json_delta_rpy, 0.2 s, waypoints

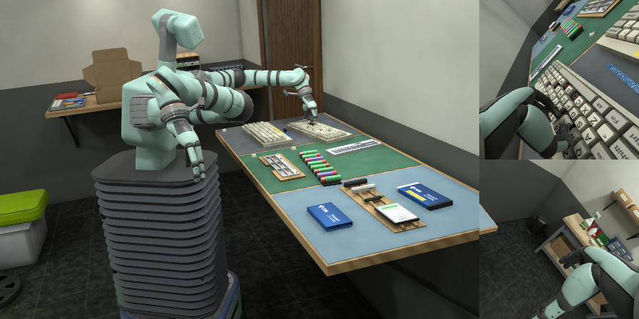R 380 -590 1052, 0 0 -100, 60 -80 0, 81, tips 13 -10 103, 18 89 104, 3 90 105. L 519 449 857, 0 0 -100, -66 75 0, 5, tips 15 -26 91, 16 -49 91, 5 -37 55. Base. Camera 744 -1460 1413, -27 90 -35, 96 25 -9

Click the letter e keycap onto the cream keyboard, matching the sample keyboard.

{"right": {"position": {"x": -0.2, "y": 0.1, "z": 0.0}, "thumb": {"thumb_x": -0.1, "thumb_y": 0.0, "thumb_z": 0.0}}, "left": {"position": {"x": 0.2, "y": 0.2, "z": -0.5}, "rotation": {"roll": 0.0, "pitch": 0.2, "yaw": 0.0}, "grip": 0.00, "thumb": {"thumb_x": -0.2, "thumb_y": -3.3, "thumb_z": -1.0}, "index": {"index_x": 0.5, "index_y": 3.3, "index_z": -1.6}, "middle": {"middle_x": 0.0, "middle_y": 0.0, "middle_z": -0.1}}}
